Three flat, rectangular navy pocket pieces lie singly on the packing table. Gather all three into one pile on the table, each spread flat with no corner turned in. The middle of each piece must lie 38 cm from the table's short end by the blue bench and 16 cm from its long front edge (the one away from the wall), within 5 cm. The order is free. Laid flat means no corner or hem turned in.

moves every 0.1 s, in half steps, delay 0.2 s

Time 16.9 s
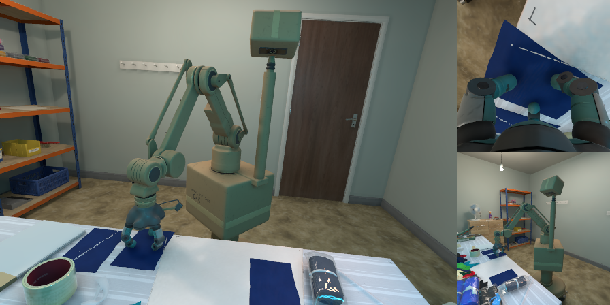C515 R444617402500600500492500400059t500460619i535520619m466520619e475495471

R500480506494500500500i496498499m504498499
R501468513484500502500t500497500i502501500m498501500
R503468520477500504500t500487500i512507501m488507501
R503478525471500501500t500482500i517510501m483510501
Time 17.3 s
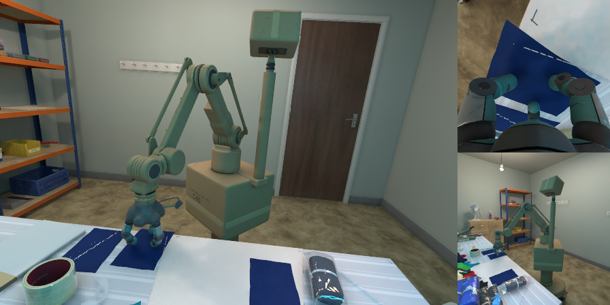C515 R444614403500600497492497400054t500461619i532518619m468518619e475494473

R503486529468500500500
R504492534467500502500t500492500m490506500
R505496536466500504500
R505502530467500502500
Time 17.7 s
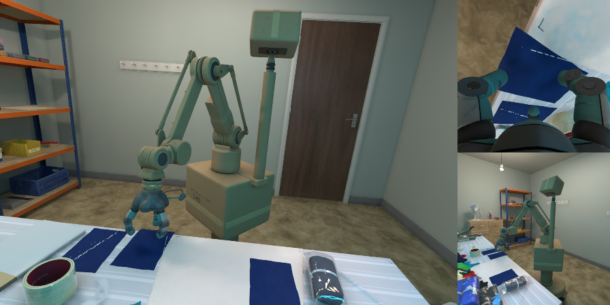C515 R444610409498597475492475403086t500445619i546526620m454526620e477486482

R503512525471500501500
R503530520482500501500
R503542510
R500542489
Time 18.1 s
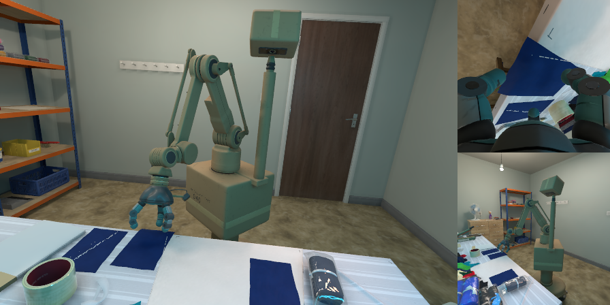C515 R445612415496589455493454411092t500443620i549528620m451528620e475484486

R497534475
R497518469
R499500471500500500500
R500484485
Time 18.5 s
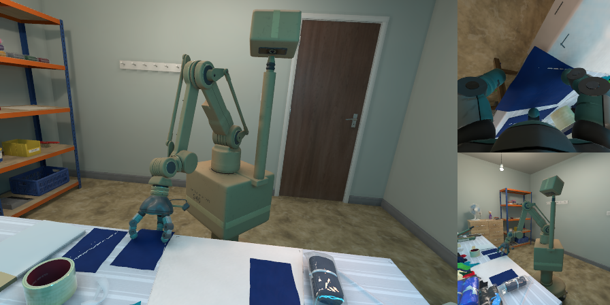C515 R445620412496588453493453412092t500443620i549528620m451528620e471490479

R500474496
R500470500
R501472498
R501476496
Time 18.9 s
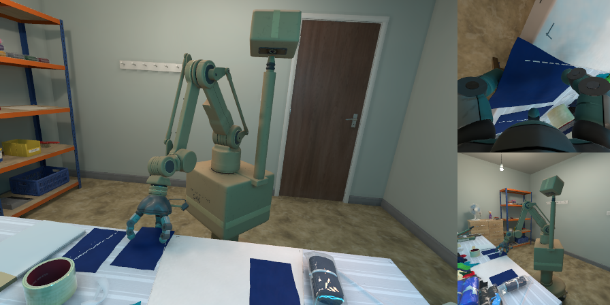C515 R445616409496588453493453412093t500443620i549528620m451528620e473489479

R500478496
R498484495
R499490493t500503500i498499500m502499500
R500496494t500506500i495497500m505497500
